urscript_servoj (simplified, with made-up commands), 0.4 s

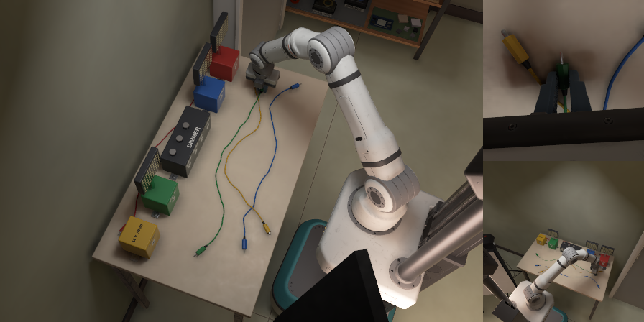R joints 30 50 92 -15 34 68, 572 -329 15, 1 -17 -99, -100 -8 1, 13. Torso joints 523. Base. Camera 228 683 1416, 18 -44 -88, -90 -43 3
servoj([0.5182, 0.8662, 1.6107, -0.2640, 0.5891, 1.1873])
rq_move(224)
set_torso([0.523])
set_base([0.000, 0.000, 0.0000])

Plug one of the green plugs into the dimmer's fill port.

servoj([0.5142, 0.8280, 1.6304, -0.2524, 0.5994, 1.1271])
rq_move(255)
set_base([0.000, 0.000, -0.0001])
